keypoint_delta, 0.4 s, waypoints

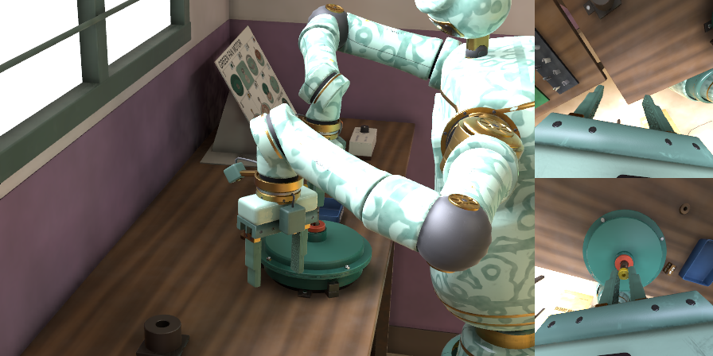R 97 646 1523, -4 100 -2, -30 1 95, 17. L 20 614 1169, -1 100 -1, 81 2 59, 68. Base. Camera 801, 0 37 93, 100 -1 0

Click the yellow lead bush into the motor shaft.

R495503499506501508510501494 L500500500
